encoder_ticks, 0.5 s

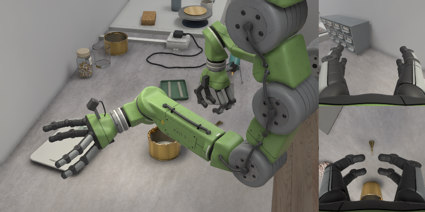R joints -4 -36 68 62 141 116 -23, 410 -176 833, 0 0 -100, -98 21 0, 26, tips 18 -21 131, 18 21 130, -18 21 130, -18 -21 130. L joints -3 -22 26 94 88 79 -39, 496 391 979, 49 83 -26, 86 -51 0, 126, tips 18 74 147, 18 -74 147, -18 -74 147, -18 74 147. Torso joints 771. Camera -293 977 1711, 53 -65 -54, -79 -62 -2
2005,1642,2821,2756,3656,3367,1787,26,18,-21,131,18,21,130,-18,21,130,-18,-21,130,2013,1800,2342,3123,3054,2941,1609,126,18,74,147,18,-74,147,-18,-74,147,-18,74,147,771

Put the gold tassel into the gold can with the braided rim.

2004,1648,2805,2774,3649,3378,1781,26,18,-21,130,18,21,130,-18,21,130,-18,-21,130,2014,1798,2344,3124,3055,2941,1607,126,18,74,147,18,-74,147,-18,-74,147,-18,74,147,730
